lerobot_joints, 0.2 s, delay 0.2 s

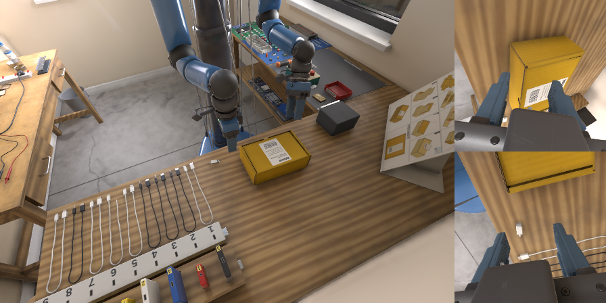R joints -8 4 103 0 -107 -76, 453 -165 153, 0 1 -100, 99 -11 0, 60. L joints -6 -19 114 17 -66 83, 421 120 128, 46 -31 -83, 85 -9 51, 53. Torso joints 792. Base. Camera 898 -320 688, -59 19 -78, 38 92 -6
{"right_j1.pos": -7.6, "right_j2.pos": 4.1, "right_j3.pos": 103.3, "right_j4.pos": 0.4, "right_j5.pos": -107.4, "right_j6.pos": -76.3, "right_grip.pos": 64, "left_j1.pos": -6.0, "left_j2.pos": -18.6, "left_j3.pos": 114.0, "left_j4.pos": 16.9, "left_j5.pos": -65.6, "left_j6.pos": 83.0, "left_grip.pos": 56, "t1.pos": 791.7, "forward.pos": 0.0, "left.pos": 0.0, "turn_left.pos": 0.0}

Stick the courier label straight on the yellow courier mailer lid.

{"right_j1.pos": -1.2, "right_j2.pos": 3.6, "right_j3.pos": 105.5, "right_j4.pos": 0.0, "right_j5.pos": -109.1, "right_j6.pos": -82.8, "right_grip.pos": 64, "left_j1.pos": 2.1, "left_j2.pos": -14.0, "left_j3.pos": 114.6, "left_j4.pos": 18.6, "left_j5.pos": -78.2, "left_j6.pos": 78.3, "left_grip.pos": 64, "t1.pos": 791.6, "forward.pos": 0.0, "left.pos": 0.1, "turn_left.pos": 0.0}
